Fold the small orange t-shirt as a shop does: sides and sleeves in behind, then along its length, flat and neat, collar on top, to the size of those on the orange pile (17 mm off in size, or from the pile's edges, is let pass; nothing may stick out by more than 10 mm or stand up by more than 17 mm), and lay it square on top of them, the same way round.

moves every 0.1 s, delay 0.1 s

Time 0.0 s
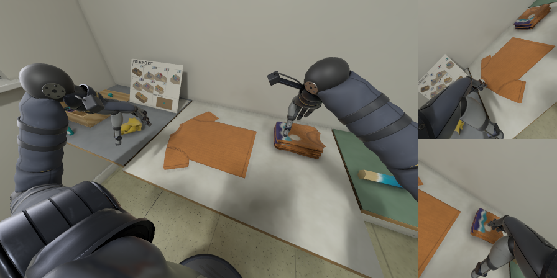C543 R572575348500600500551500586096t515488623i521606624m504606625r487607622l472604602e604559268 L437576338500600500449500414096t515512623i521394624m504394625r487393622l472396602e388592289 E531543

hold
R500498500 L500498500
R500493500e500493500 L500493500e500493500
R500486500e500486500 L500486500e500486499
R500480499e500480500 L500480499e500481500
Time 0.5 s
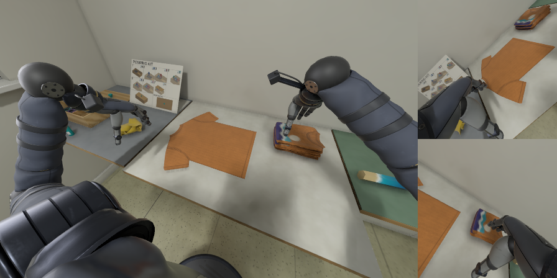C543 R572575349500600500551500586096t515488623i521606624m504606625r487607622l472604602e604560267 L437576338500600500449500414096t515512623i521394624m504394625r487393622l472396602e388592289 E531543

R500476499e500478500 L500476499e499477502
R500476500e499478501 L500476500e499477503
R500479500e499480501 L500479500e500480501
R500480500e500481500 L500481500e500481500
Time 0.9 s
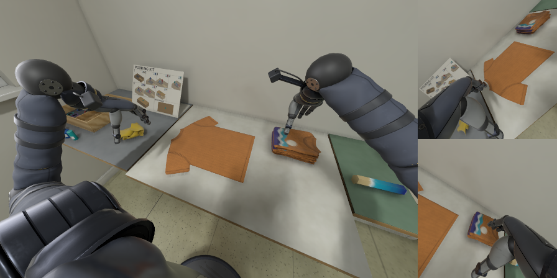C543 R572573349500600500551500586096t515488623i521606624m504606625r487607622l472604602e604559268 L437574338500600500449500414096t515512623i521394624m504394625r487393622l472396602e388591290 E531543

R500480500e500481500 L500480500e500481500
R500480499e500480500 L500480499e500480500
R500481499e500480500 L500480500e500480500
R500481500e500481500 L501481500e500481499
